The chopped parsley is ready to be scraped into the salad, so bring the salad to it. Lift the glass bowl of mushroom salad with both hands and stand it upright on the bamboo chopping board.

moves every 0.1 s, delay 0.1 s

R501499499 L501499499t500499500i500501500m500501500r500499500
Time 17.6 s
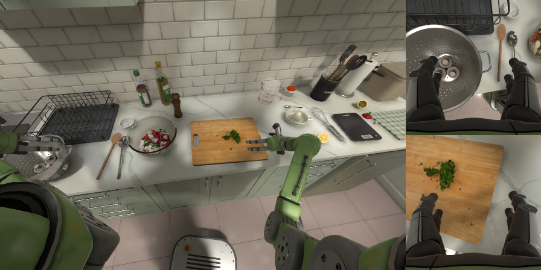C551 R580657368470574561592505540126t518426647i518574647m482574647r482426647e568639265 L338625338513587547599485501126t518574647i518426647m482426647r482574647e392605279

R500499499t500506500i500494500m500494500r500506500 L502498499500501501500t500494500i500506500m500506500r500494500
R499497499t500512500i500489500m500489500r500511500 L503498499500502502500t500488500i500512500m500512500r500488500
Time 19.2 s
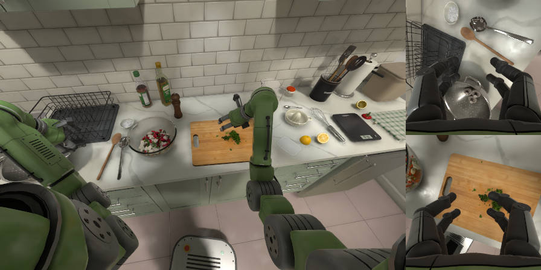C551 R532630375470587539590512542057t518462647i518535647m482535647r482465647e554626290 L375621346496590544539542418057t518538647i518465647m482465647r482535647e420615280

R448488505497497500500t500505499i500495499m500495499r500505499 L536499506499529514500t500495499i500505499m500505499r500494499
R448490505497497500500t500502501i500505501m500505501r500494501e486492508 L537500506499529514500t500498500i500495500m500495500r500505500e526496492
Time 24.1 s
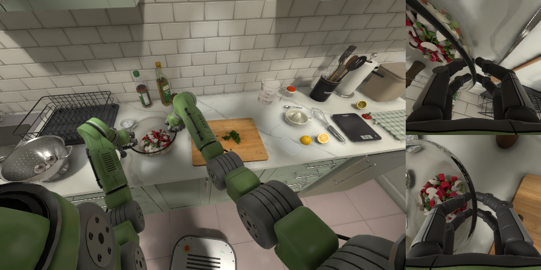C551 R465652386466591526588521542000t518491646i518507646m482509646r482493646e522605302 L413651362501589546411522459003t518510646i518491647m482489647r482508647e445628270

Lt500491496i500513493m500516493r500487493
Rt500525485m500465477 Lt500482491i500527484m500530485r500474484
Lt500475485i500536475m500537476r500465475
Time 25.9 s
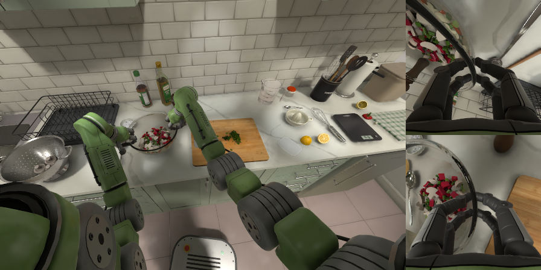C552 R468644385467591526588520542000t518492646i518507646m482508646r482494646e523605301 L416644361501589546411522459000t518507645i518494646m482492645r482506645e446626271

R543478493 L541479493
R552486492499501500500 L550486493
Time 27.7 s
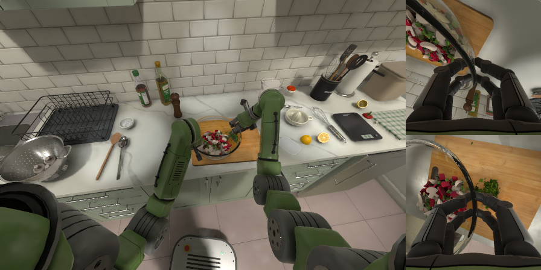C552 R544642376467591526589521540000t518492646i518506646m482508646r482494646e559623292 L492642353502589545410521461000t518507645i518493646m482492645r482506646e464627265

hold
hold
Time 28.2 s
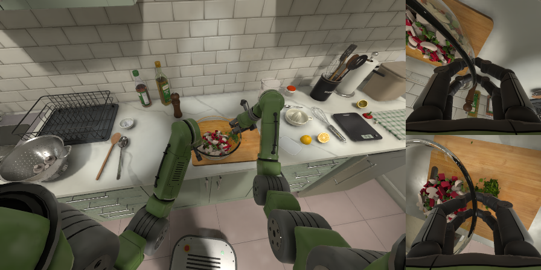C552 R544642376467591526589521540000t518492646i518506646m482508646r482494646e559623292 L492642353502589545410521461000t518507645i518493646m482492645r482506646e464627264

R500504499 L498505498
R500505498 L498506498
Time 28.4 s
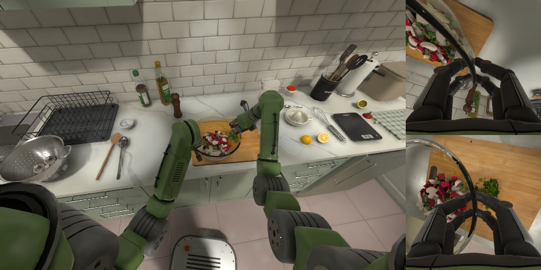C552 R544644376467591526589521540000t518492646i518506646m482508646r482494646e559623292 L492644353502589545410521462000t518507645i518493646m482492645r482506646e463628264

R500505497 L498506498
R500504498 L499505498
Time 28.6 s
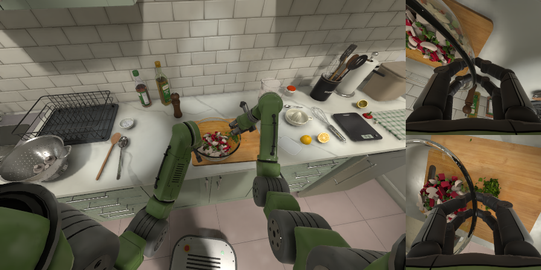C552 R544645376467591526589521540000t518492646i518506646m482508646r482494646e559624291 L492645353502589545410521461000t518507645i518493646m482492645r482506646e463629263

R500502498 L499503498
Rt502524485i499466476m499465477r499533477
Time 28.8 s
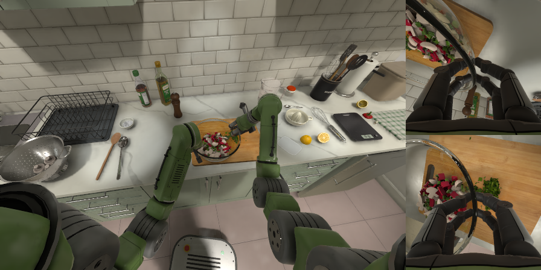C552 R544647376467591526589521540000t518492646i518506646m482508646r482494645e559625291 L492647353502589546410521462000t518507645i518493646m482492645r482506646e463629263

hold
hold
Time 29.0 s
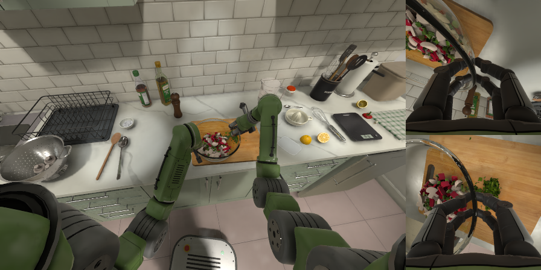C551 R544647376467591527589521540000t518492646i518506646m482508646r482494645e559625291 L492647354502589546410522462000t518507645i518493646m482492645r482506645e463629263

R500499499i499466476m499465477r499533477
R500501499t500519490i499473484m499473484r499526484 L499502498t500483491i500526485m500528484r500474484
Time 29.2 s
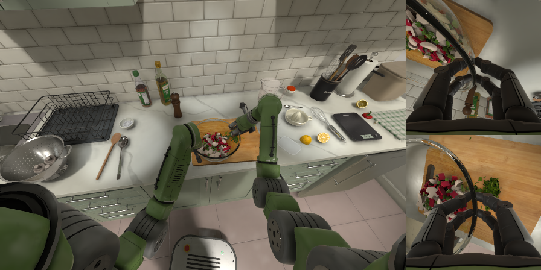C551 R544647376467591526589521540000t519492646i518507646m482508646r482494645e559625291 L492647354502589546410522462000t518507645i518493646m482492645r482506645e463629264

Rt500507497i500490496m500490496r500510496 Lt500494497i500510496m500510496r500490496
R500500499t500499500i500501500m500501500r500499500 L498501499t500501500i500499500m500499500r500501500
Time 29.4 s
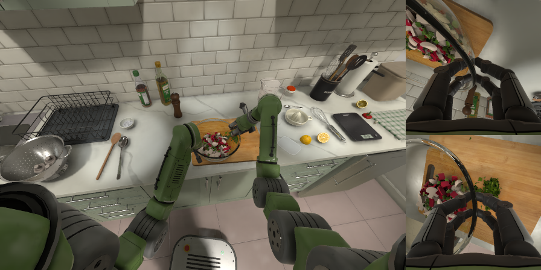C551 R544647377467591527589521540000t519492646i518507646m482508646r482494646e559625291 L492647354502589546410522462000t518507645i518493646m482491645r482506646e463629264

R500499499t500499500i500501500m500501500r500499500 L499500499t500501500i500499500r500501500
Rt500499500i500502500m500502500r500499500 L499500499t500502500i500499500m500499500r500502500
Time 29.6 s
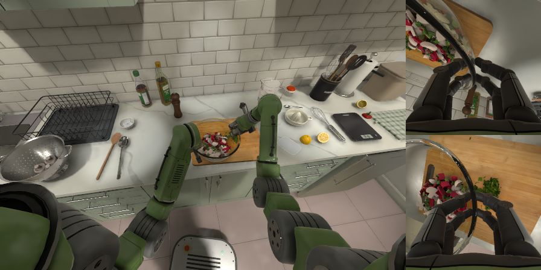C551 R544647377467591527589521540001t518490646i518508646m482509646r482492646e559625292 L492647354502589546410522462001t518509645i518491646m482490646r482507646e463629264

R500497500t500498499i500502499m500502499r500499499 L499498499t500502500i500499500m500499500r500502500
R501495499t500495500i500507500m500506500r500494500 L498496498t500506500i500493500m500495500r500507500
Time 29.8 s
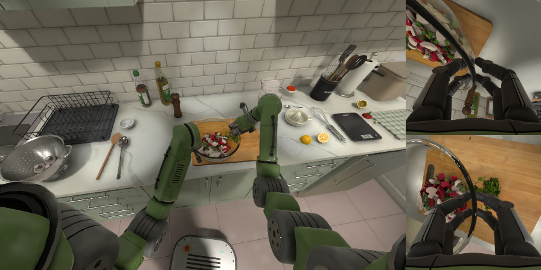C551 R545647377467591526589521540003t518489646i518509646m482510646r482491646e559624291 L492647354502589546410522461003t518510645i518491646m482489646r482508646e463629264

R502490499t500487500i500513500m500512500r500486500 L497490497t500513501i500485499m500487500r500514500
R503485499t500483500i500517500m500516500r500481500 L496484496t500517501i500481499m500480499r500519500
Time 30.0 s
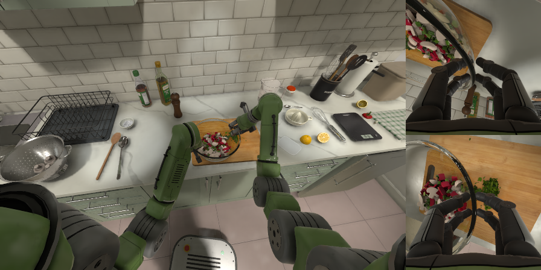C551 R545645377467591526589521540010t518486646i518512646m482513646r482488646e559624291 L491646353502589545410521461010t518513645i518487646m482486646r482511646e463629264

R504479498t500482500i500519500m500518500r500480500 L494478494502500499500t500519501i500480500m500480500r500520500
R504475497t500483500i500519500m500519500r500481500 L493473492503500499500t500519500i500481500m500482500r500520500
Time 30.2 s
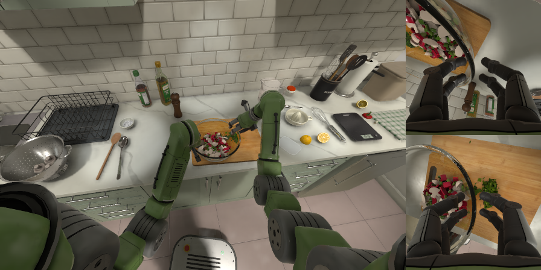C551 R546642377467591526589521540031t518475646i518522646m482522646r482477646e560623292 L490642353502589546410522461033t518524646i518476646m482475646r482522646e463628264

R504472494t500487500i500516500m500516500r500485500 L493470488504500499500t500514500i500486500m500488500r500515500
R504470491 L493470485505500498500t500508500i500492500m500493500
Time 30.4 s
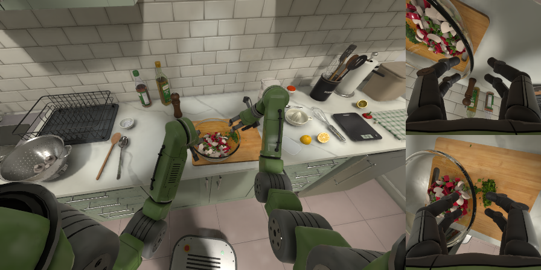C551 R547637376467591527589521539052t518464646i518533646m482533646r482466646e560621294 L489636351503587548411524462055t518536646i518465646m482464646r482534646e463627263

R505470488m500505500 L492471481506500498500r500505500
R505472485 L491474478505500499500
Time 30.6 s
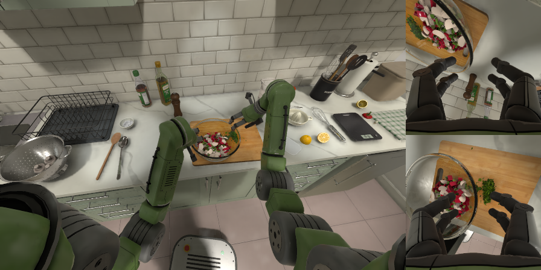C551 R548630374467591527589521540064t518460646i518540646m482540646r482460646e561619295 L487630348504585552411527463064t518541646i518460646m482460646r482539646e462626261

R504476484 L492479478504500499500
R504481484 L493484480503500499500
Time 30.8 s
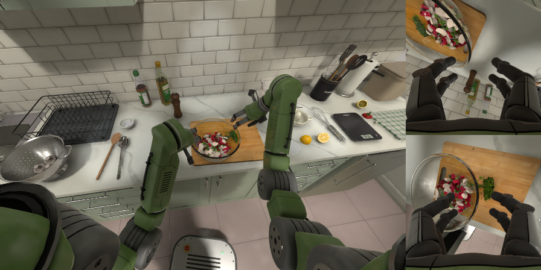C551 R549625371467591527589521540065t518459646i518540646m482540646r482459646e561615294 L485624343505583555411529464065t518541646i518460646m482460646r482541646e460625258

R504488488e501490493 L494490486e495495488
R502493492 L496495491
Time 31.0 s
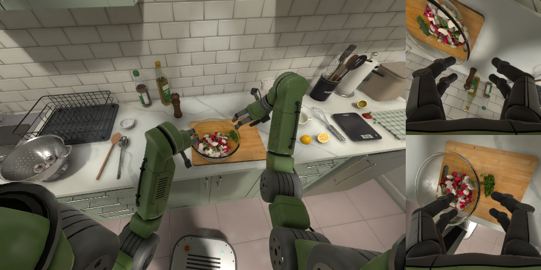C551 R550621368467591527589521539065t518459646i518541646m482541646r482459646e562612292 L484621340506582557411530465065t518541646i518460646m482460646r482541646e459625255

hold
R500499499
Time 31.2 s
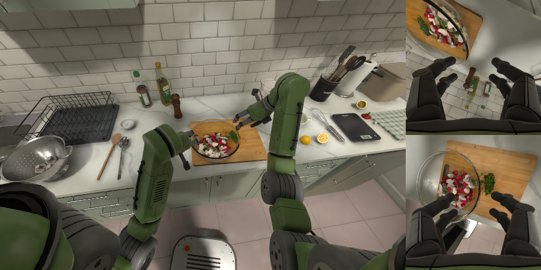C551 R550621367467591527589521540065t518459646i518541646m482541646r482459646e562611290 L483622338506582557411530465065t518541646i518460646m482460646r482541646e458625253

L500499500501500500500
hold
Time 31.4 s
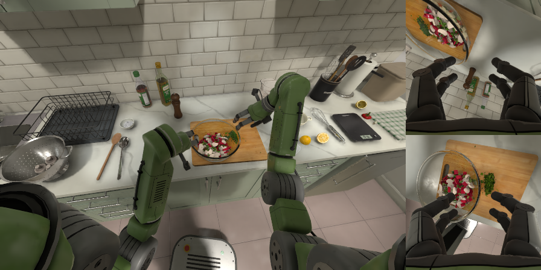C551 R550621367467591526589521539065t518459646i518541646m482541646r482459646e562611290 L483622338505582557411530465065t518541646i518460646m482460646r482541646e458624253

hold
hold
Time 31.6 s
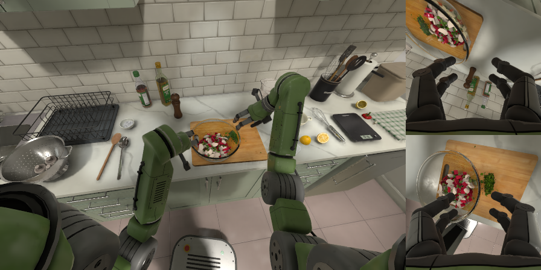C551 R550621367467591526589521540065t518459646i518541646m482541646r482459646e562611289 L483621338506582557411531465065t518541646i518460646m482460646r482541646e458625252

hold
R499500499 L499501499
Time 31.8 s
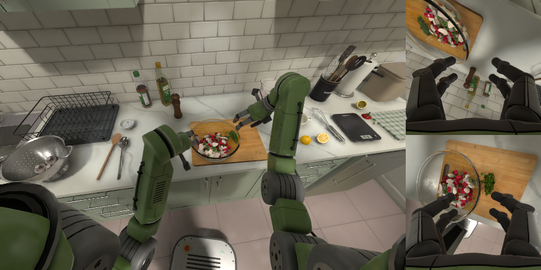C551 R550621367467591526589521540065t518459646i518541646m482541646r482459646e562611290 L483621338506582557411531465065t518541646i518460646m482460646r482541646e458625253

hold
L499500499
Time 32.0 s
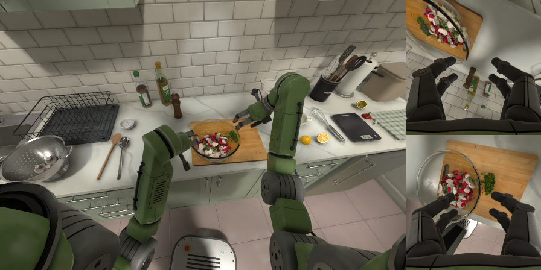C551 R550621367467591526589521539065t518459646i518541646m482541646r482459646e562611290 L483622338506582557411530465065t518541646i518460646m482460646r482541646e458625252

R499499499
hold
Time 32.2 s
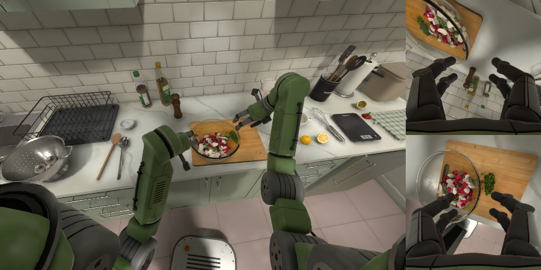C551 R550621367467591526589521540065t518459646i518541646m482541646r482459646e562611289 L483622338506582557411530465065t518541646i518460646m482460646r482541646e458625252

hold
hold
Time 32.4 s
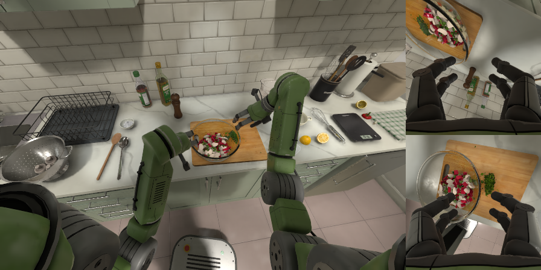C551 R550621367467591526589521540065t518459646i518541646m482541646r482459646e562611290 L483622338506582557411531465065t518541646i518460646m482460646r482541646e458625252

hold
hold
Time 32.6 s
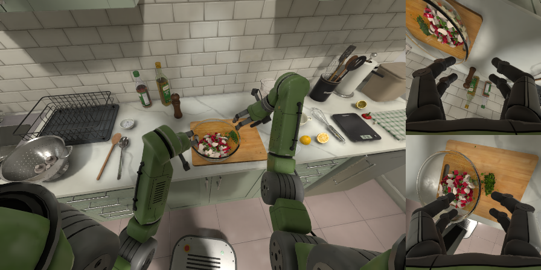C551 R550621367467591526589521540065t518459646i518541646m482541646r482459646e562611290 L483622338506582557411530465065t518541646i518460646m482460646r482541646e458625252

hold
hold
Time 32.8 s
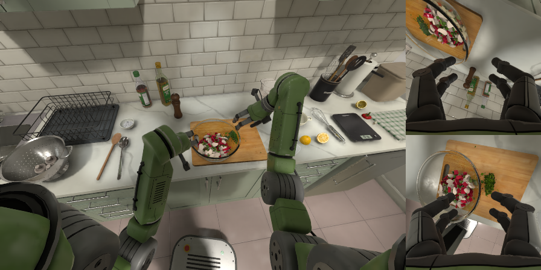C551 R550621367467591526589521540065t518459646i518541646m482541646r482459646e562611290 L483622338506582557411530465065t518541646i518460646m482460646r482541646e458625252

done
